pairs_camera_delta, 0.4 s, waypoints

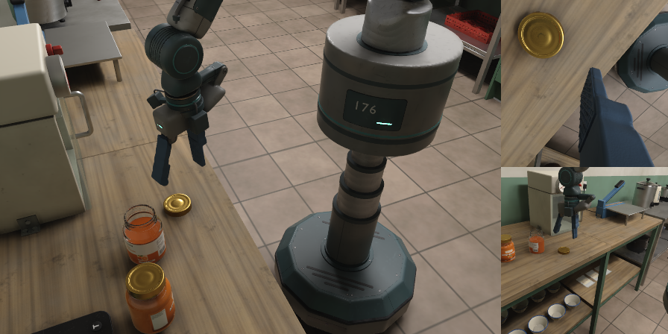R -112 -15 889, 6 72 69, 72 -52 47, 80. Camera 659, 0 -78 -63

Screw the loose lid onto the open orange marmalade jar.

position x=-30 y=+45 z=+42 rotation rx=+0.2 ry=-8.7 rz=-8.1
